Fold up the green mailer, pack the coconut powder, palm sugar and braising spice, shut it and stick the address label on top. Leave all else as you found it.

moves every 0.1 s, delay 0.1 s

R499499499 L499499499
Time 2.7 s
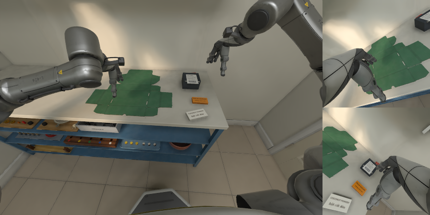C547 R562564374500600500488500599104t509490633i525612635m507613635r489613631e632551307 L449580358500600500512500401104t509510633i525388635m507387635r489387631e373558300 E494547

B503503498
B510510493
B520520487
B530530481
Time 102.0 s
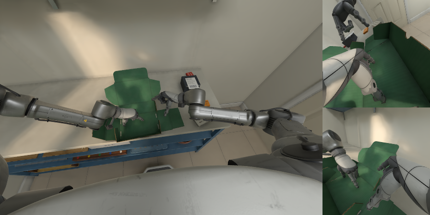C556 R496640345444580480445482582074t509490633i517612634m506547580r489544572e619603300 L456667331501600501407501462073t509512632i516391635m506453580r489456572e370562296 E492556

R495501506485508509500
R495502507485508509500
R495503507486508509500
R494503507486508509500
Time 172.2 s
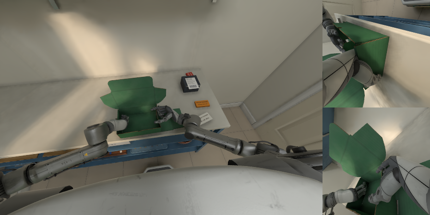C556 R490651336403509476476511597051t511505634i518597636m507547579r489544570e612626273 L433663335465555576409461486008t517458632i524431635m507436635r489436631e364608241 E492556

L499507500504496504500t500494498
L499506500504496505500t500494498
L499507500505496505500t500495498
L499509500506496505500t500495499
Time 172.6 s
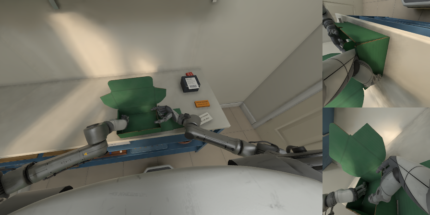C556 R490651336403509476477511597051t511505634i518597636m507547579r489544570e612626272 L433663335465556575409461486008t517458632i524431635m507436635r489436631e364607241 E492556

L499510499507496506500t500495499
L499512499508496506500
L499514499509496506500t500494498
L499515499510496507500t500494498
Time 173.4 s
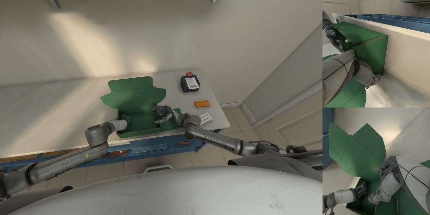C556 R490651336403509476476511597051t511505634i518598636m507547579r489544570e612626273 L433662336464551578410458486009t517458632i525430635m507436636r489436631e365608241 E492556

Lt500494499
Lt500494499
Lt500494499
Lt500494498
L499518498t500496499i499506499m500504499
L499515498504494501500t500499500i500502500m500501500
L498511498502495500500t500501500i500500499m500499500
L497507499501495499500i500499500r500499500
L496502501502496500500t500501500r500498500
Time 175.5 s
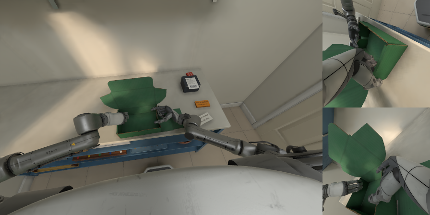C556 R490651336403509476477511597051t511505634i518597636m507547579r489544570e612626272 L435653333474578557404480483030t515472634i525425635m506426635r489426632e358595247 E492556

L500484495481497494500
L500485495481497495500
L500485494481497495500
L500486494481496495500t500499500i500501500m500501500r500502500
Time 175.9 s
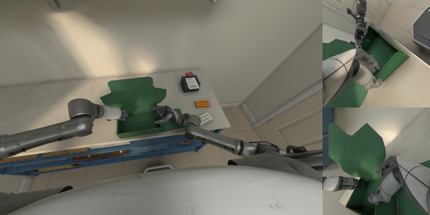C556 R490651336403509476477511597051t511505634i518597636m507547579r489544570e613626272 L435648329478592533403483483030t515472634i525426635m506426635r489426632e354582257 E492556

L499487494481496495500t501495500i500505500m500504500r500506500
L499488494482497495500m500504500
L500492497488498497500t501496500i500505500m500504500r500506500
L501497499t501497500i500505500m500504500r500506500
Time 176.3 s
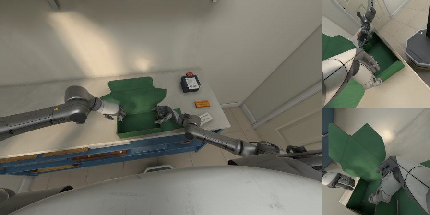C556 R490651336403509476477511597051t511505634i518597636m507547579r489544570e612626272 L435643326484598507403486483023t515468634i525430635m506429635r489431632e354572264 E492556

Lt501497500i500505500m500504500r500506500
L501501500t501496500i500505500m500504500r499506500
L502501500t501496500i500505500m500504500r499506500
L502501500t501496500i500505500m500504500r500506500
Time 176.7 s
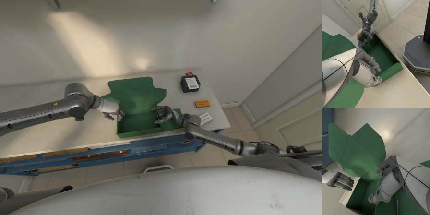C556 R490651336403509476477510597051t511505634i518597636m507547579r489544570e613626272 L435642325485599503403486482013t516464634i525436635m506434635r489439632e354571266 E492556

L502501499t501496500i500505500m500504500
Lt501496500i500505500m500505500
Lt501496500i500505500m500505500
L501500500t501496500m500505500
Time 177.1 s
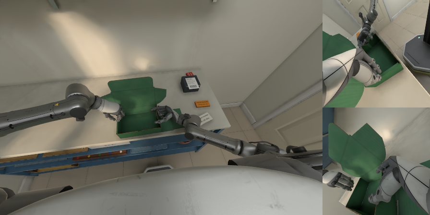C556 R490651336403509476477510597051t511505634i518597636m507547579r489544570e613626272 L436643325485599503403486482002t517459634i525442636m506439635r489445632e354572266 E492556

Lt501496500m500504500
Lt500498500i500503499m500501500
Lt501488496i498508497m500503499
L500502499t502478490i497513494m500506497
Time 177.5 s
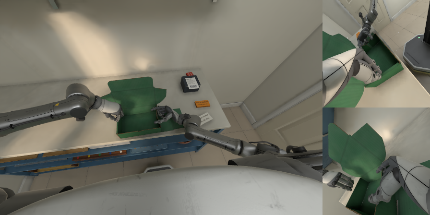C556 R490651336403509476477511597051t511505634i518597636m507547579r489544570e612626272 L436643325485599503403486482000t517456635i525445636m506444635r489445632e354572266 E492556

L500505499t501485494i498509496m500504498
L500507499t500496498i499504498m500500499
L500507499t500501500i499502499m500499500
L500507499
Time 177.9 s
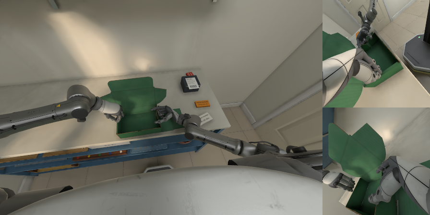C556 R490651336403509476477511597051t511505634i518597636m507547579r489544570e613626272 L436645325485599503403486482000t518454633i526445636m506446634r489445632e354573266 E492556

L501506499
L500508499
L499510499
L498512499i500499501
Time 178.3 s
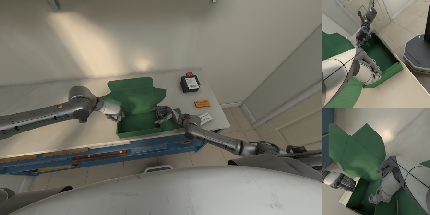C556 R490651336403509476476510597051t511505634i518598636m507547579r489544570e612626272 L436647326486599503402486483000t517458634i525448634m506445634r489445632e354575266 E492556

L497515499i501497501
L496517499
L495518499t501495498
L494517499t502490497i500498501m500501500
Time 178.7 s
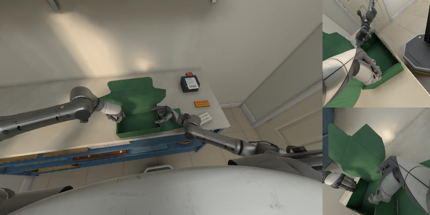C556 R489651336403509476476511597051t511505634i518598636m507547579r489544570e612626273 L436648326486599503402487482000t517460635i524451633m506445634r489445632e354576267 E492556

Lt504478492i499503499m500504498
Lt507468486i498508497m499507497
Li498508496
hold
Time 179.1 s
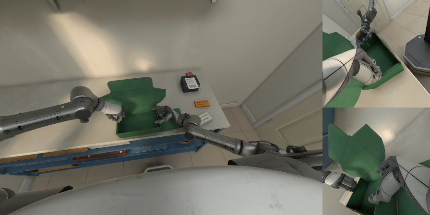C556 R489651336403509475476511597051t511505634i518598636m507547579r489544570e611626273 L436648327486599503403486482000t517457634i525452633m506449633r489445632e354576267 E492556

Li496509496m500502498r500502500
L493515497t503476490i495508497m500501499r500504500
L493510496t502482493i496505499m501499500
L493504497t501487496i497502500m501498501r500500499
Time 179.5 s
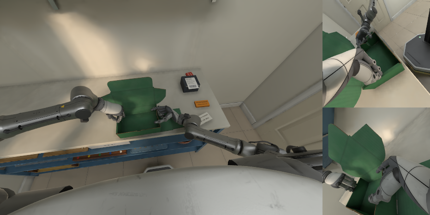C556 R489651336403509476476510597051t511505634i518598636m507547579r489544570e611626273 L436647326485599503403486482000t517457634i525451633m506449632r489447632e355576268 E492556

L495499499t502485495r500497499
L497493499t501485495i499501499r500496500
L498488499t500494497i500496500m500494501r500492501
L500486498t498509499i501484501m500485502r500486501
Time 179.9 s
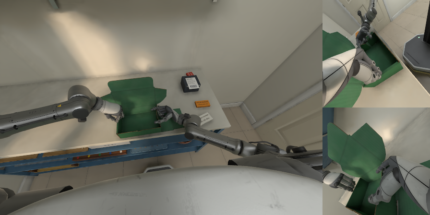C556 R490651336403509476477511597052t511504634i518597636m507547579r489544570e613626271 L436645325485599503403486482000t517456634i525448635m507447634r489445631e355574266 E492556

L501486498t497518500i501477501m501481502r500482500
L501488499t497520501i500480500m500481501r500488499
L501492500i500487499r500490500
Lr500493500
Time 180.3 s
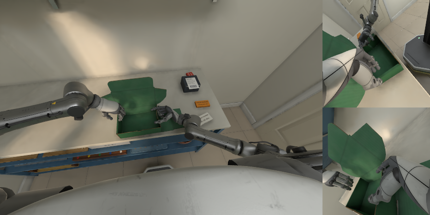C556 R490651336403509476477511597052t511504634i518598636m507547579r489544570e612626272 L436640325485599503403486482033t515474634i525425636m507424636r489427631e354571265 E492556

hold
hold
hold
hold
L511501500504500498500t500503500i500497500m500497500r500498500
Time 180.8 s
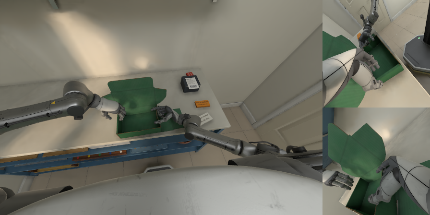C556 R490651336403509476477510597052t511504634i518598636m507547579r489544570e613626272 L436640325485599503403486482039t514477634i525422635m507421636r489421631e354570266 E492556

L521502500508499497500t499506500i500494500m500494500r500494500
L527503500510498497500t499509500i500491500m500491500r500491500
L527504501510497497500t498510500i499490500m500490500r500490500
L526508502511498496500t498511500i499489500m500490500r500490500
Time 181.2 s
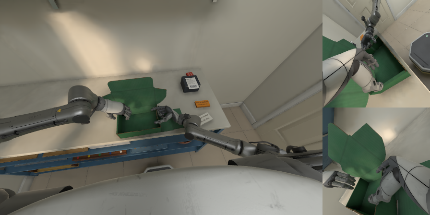C556 R490651336403509476477510597052t511504634i518598636m507547579r489544570e613626272 L444641326488598513403491479054t513484634i525414635m507413636r489413631e355576265 E492556

L524512502511498496500t498511500i500489500m500490500r500489500
L522518502510498496500t498511500i500489500m500489500r500489500
L519524504510498497500t499509500i500491500m500490500r500490500
L514528504508498497500
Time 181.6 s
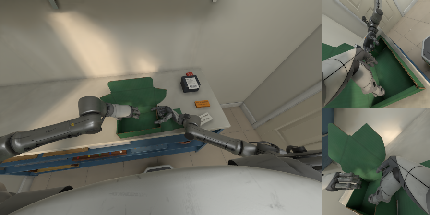C556 R490651336403509476477510597052t511504634i518598636m507547579r489544570e612626272 L454647328493596527403500476083t510499634i525399636m507400636r489399632e360591262 E492556

L510529503507499498500
L506528501
L503527500502500499500
L501522500
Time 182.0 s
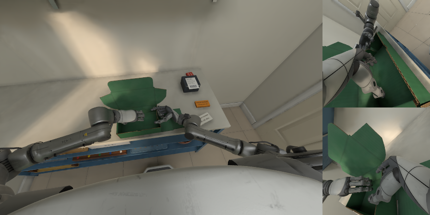C556 R490651336403509476477510597052t511504634i518598636m507547579r489544570e612626272 L457658330495594534403504474090t510502634i525396636m507395636r489395631e366603257 E492556

L500518500
L500514499
L500511499
R501500499 L500510499
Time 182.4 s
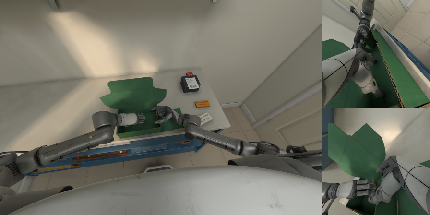C556 R490651336403509476477510597052t511504634i518598636m507547579r489544570e612626272 L458666330496594534403505474090t510502634i525396636m507395636r489395631e368607255 E492556

R501495499 L500510499t500501500
R500491499501501498500 L499511500t500495501i500502501m500501500
R500488500503502496500t500499500i499501499m500500501r500500501 Lt500490501i501505501m500503500
R501486501505503493500 Lt500487502i501505501
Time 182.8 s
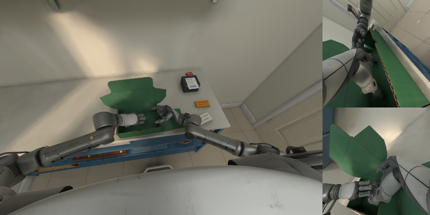C556 R490649336403511476478510597054t511503633i517599636m507547579r489544570e612627270 L458666330496594535403505475091t510504634i524397636m507396636r489395631e368608255 E492556

R502485502506504492500i500501500 L498511500t500486502i501506501m500503500
R502490502504504495500t500499500 Lt500487502
R501496501502502498500 Lt500488501i501505501
Lt500489501m500499500
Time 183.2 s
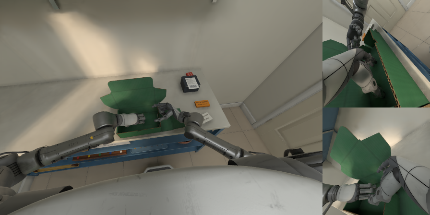C556 R491644337404521482483506598056t511502633i516600636m507547580r489544571e608632262 L458666331496594535403505475089t510503634i524396636m507399636r489395631e368608255 E492556

Lt500490501
Lt500491501i501505501
Lt500491501i501504500
R503497499503498499500t501505501i500497500 Lt500492501
R509492497508494495500t502508497i500494499 Lt500492501i501503500
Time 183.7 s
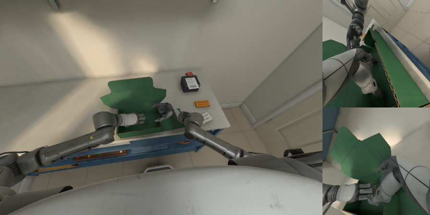C556 R491644337404521482483505598056t511502633i516600636m507547580r489544571e607632261 L458666331496594535403505475090t510504634i524397635m507398636r489395631e368608255 E492556

R513489497512490493500t502511494i500491496 Lt500493501i501502501m500499500
R514490497514489492500t503510491i500490493 Lt500495501
R514493498514489492500i500490490 Li501501501m500498500
R514496499514489492500t501504495i500496495 Lt500496500
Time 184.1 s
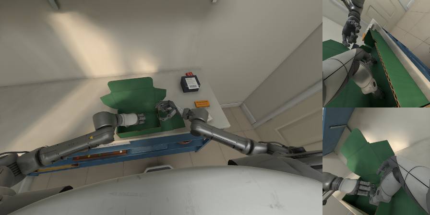C556 R496641335409534475470490595036t514515626i517587630m507547580r489544571e618622271 L458666331496594535403505475091t510504634i524397636m507397636r489395631e368608255 E492556

R514498501514489492500t501503497i500497496 Lt500492501i501502500m499500500
R514501502514489493500i500498498 Lt500489501i501504500m500502500
R514503503514489493500 Lt500490501i501503500
R514504503513489492500t499502502i500496499r500500499 Lt500492501i501502501m500500499
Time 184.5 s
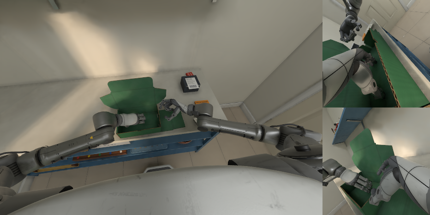C556 R502641335418549470454476586030t514519622i517582624m507547580r489544571e627607284 L458666331496594535403505475091t510504634i524397635m507398636r489395631e368608255 E492556

R514505503513488492500t500499501i500499500r499500500 Lt500493501m500499500
R514506504514488492500t500501500i500499499r499500500 Lt500495501i501501501m500498500
R515507505514489492500i500502500r500500501 Li501500500
R515508504513489492500t500501499 Lt500496501
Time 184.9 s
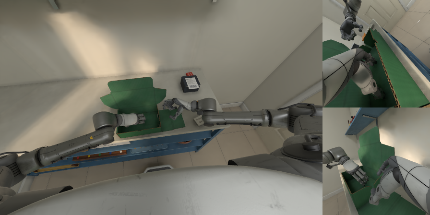C556 R509644337429564469438466571028t514519623i517580623m507547580r489544571e631590297 L458666330496594535403505475091t510504633i524397636m507397635r489395631e368608255 E492556

R514508504514489492500
R514509504514489492500
R514509504513488493500
R514510504513488493500 Lt500495501i501500500
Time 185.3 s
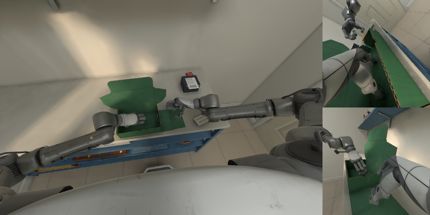C556 R515649339442577474425461553028t515520622i517582623m507547580r489544572e630578305 L458666330496594535403505475091t510504634i523397636m507396635r489395631e368608255 E492556

R514510504514489492500
R515511504514489492500
R515511504513489492500
R514511504513489492500 Lt500494501
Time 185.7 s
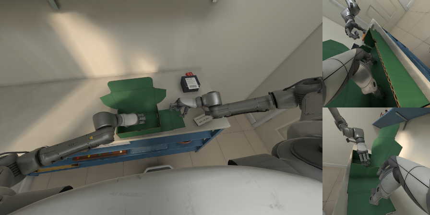C556 R522654341454587482414461532028t515520622i517582623m507547580r489544572e629571310 L458666330496594535403505475091t510504634i523397635m507396635r489395631e368608255 E492556

R514512504514489492500
R514512504514489492500
R513513504512490493500
R510515504511491494500
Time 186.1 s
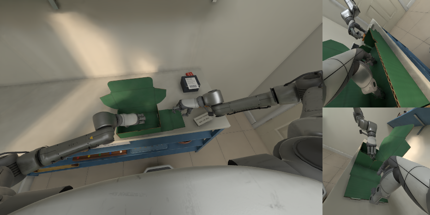C556 R529659343466594494406466510028t515520622i517582623m507547580r489544572e628567313 L458666330496594535403505475091t510504634i523397635m507396635r489395631e368608255 E492556

R506518501508493495500
R502521500
R498518500
R494510499
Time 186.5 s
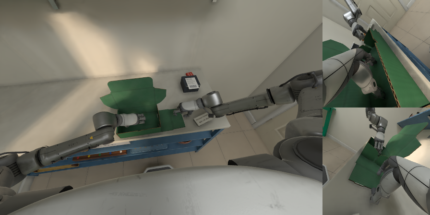C556 R531667344471596500404471500028t515520622i517582623m507547580r489544572e626568315 L458666330496594535403505475091t510504634i523397635m507396635r489395631e368608255 E492556

R492502499
R491501498
R492497499500500501500
R494490499500500503500
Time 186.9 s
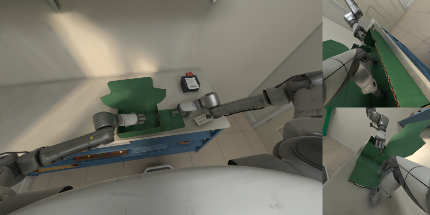C556 R529668344472596500404472500031t514518622i517582623m507547580r489544572e624571316 L458666330496594535403505475091t510504634i523397635m507396635r489395631e368608255 E492556

R495483499500500504500
R494479499500500505500t501505500
R491480498500500505500t501507500
R488481498500500505500t502509499
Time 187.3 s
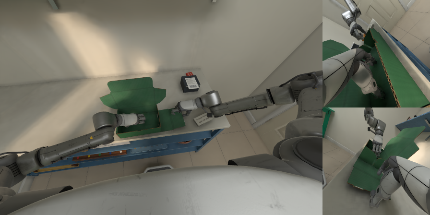C556 R527661343467594500406467500035t513513623i517582623m507547580r489544572e626569314 L457666330496594535403505475091t510504634i523397635m507396635r489395631e367608255 E492556

R485483498500500505500t502512499
R483486497500500507500t503514498
R478488496499500507500t503517498 Li501500501
R472487495499500506500t504520498
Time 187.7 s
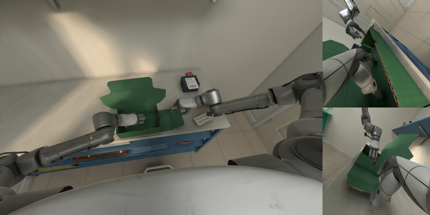C556 R523655343461592501408461500038t513510622i517582623m507547580r489544572e627568313 L457666330496594535403505475092t510505634i523398636m507396635r489395631e367608255 E492556

R469484494t504520499 Lt500492501i502500500
R469484494500500505500t503517501 Lt501489501i502502500m500501500
R474481495500500506500 Lt501487501i501504500m500502500
R477479495500500507500t501503501 Lt500489501i501504501
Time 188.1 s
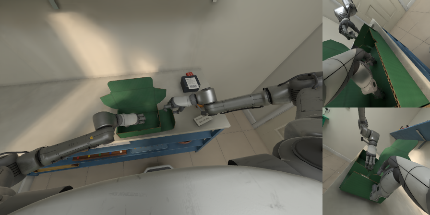C556 R512648341456590500410456500019t516529621i517582623m507547580r489544572e626570315 L458666330496594535403505475091t510504634i523396635m507397635r489395631e368608255 E492556

R477481495500500507500t500500501 Lt500492501i501503501m500501500
R475483495500500507500t500498501 Lt500494501i501502501m500499500
R473488495500500506500t500496500 Lt500495501i501501500
R472492495500500507500t499495500 Lt500496501m500498500
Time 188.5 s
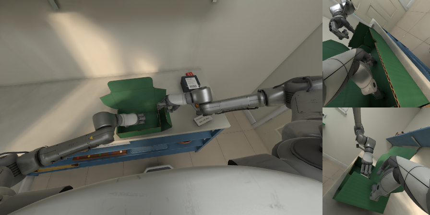C556 R502640339448586500414448500021t516527622i517582623m507547580r489544572e624574315 L458666330496594535403505475091t510504633i523397636m507398635r489395631e368608255 E492556

R472497495500500507500t499495500
R472501495500500507500t499496500 Lt500496501i502500500
R472506495500500507500t500497500
R473510495500501507500t500497500 Lt500497500
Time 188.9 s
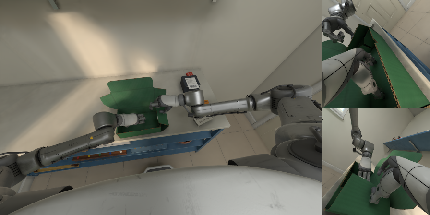C556 R490639337441581500419441500027t515522622i517582623m507547580r489544572e619584315 L458666330496594535403505475092t510504634i523397635m507396635r489395631e368608255 E492556

R479509496500501506500t500498501 Li501499500
R490505498t500498501
L498511499499499501500
R500501500
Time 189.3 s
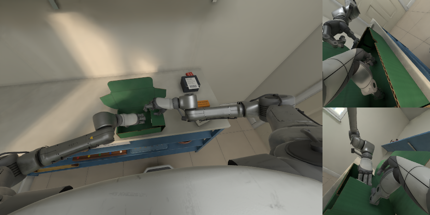C556 R484642335436577500423436500029t515520622i517582623m507547580r489544572e614595313 L458666330496594535403505475092t510504633i523397635m507396635r489395631e368608255 E492556

R509497502500500499500
R526490505500500495500
R540489507500500493500
R546496508500500491500
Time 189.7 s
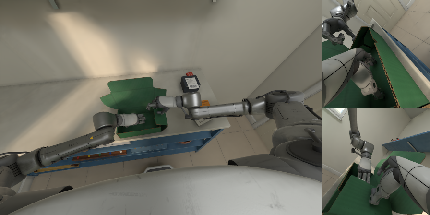C556 R490639337439580500420439500029t515520622i517582623m507547580r489544572e617590313 L458666330496593535403505475092t510504633i523396635m507396635r489395631e368608255 E492556

R548504508500499492500
R549508509500499495500
R549507509
R549501509
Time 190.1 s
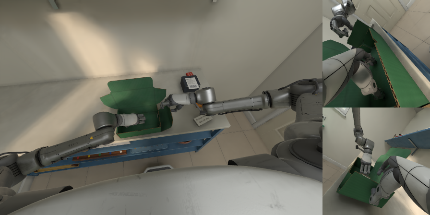C556 R510641340446584500416446500029t514519622i517582623m507547580r489544572e627574312 L458666330496593535403505475092t510504633i523396635m507396635r489395631e368608255 E492556

R548495510499500499500t500501500
R547494513499500496500
R545496518500500493500
R543500521500500490500
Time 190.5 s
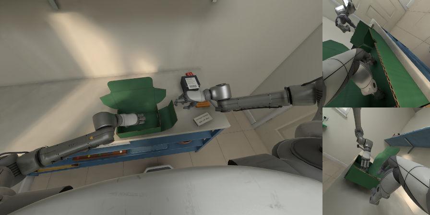C556 R530639345449586500414449500029t515520622i517582623m507547580r489544572e634563306 L458666330496593535403505475092t510504633i523396635m507396635r489395631e368608255 E492556

R533501518500500491500
R517500509
R503500502499500498500
hold
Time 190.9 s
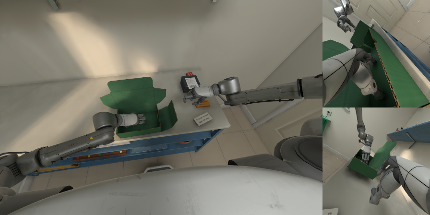C556 R542640351457590500410457500029t515520622i517582623m507547580r489544572e635554306 L458666330496593535403505475092t510504633i523396635m507396635r489395631e368608255 E492556

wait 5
R499499500
hold
hold
R499500500
hold
Rt499498503i500504505m499500505
Rt498490509i502513511m499503522r500498514
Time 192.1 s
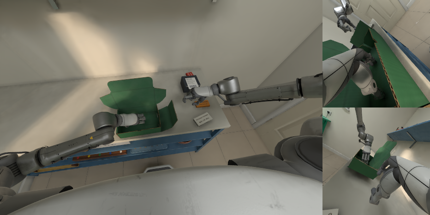C556 R541640351458591500409458500029t515520622i517582623m507547580r489544572e635554306 L458666330496593535403505475092t510504633i523396635m507396635r489395631e368608255 E492556

Rt496479511i505523511m498524544r499508539
Rt496476507i505520506m500557547r497548556
Rt497482501i506514500m501558528r499567541
Ri504506499r501554516
